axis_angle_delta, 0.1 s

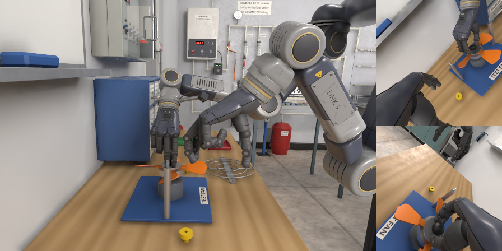R 572 4 116, 0 0 -100, 1 100 0, 26, tips 15 26 124, 23 67 125, 6 66 125, -9 40 66, -22 39 59. L 464 218 197, 0 0 -100, -97 26 0, 84, tips 15 3 124, 24 -97 126, 7 -96 125, -10 -40 66, -21 -39 59. Base. Camera 522 693 359, 1 -98 -21, -100 -1 2

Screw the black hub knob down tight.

right position: 0.0 -0.2 0.1; rotation: 0.00 0.01 1.00 7.5; gripper: 2.1; thumb: 0.0 0.4 0.0; index: 0.0 -0.4 0.0; middle: 0.0 0.1 0.0; ring: 0.0 0.0 -0.1; little: 0.0 0.0 0.0
left position: 0.0 0.0 0.0; gripper: 8.5; index: 0.0 0.0 0.0; middle: 0.0 0.0 0.0; ring: 0.0 0.0 0.0; little: -0.1 0.0 0.0
base: 0.0 0.0 0.0
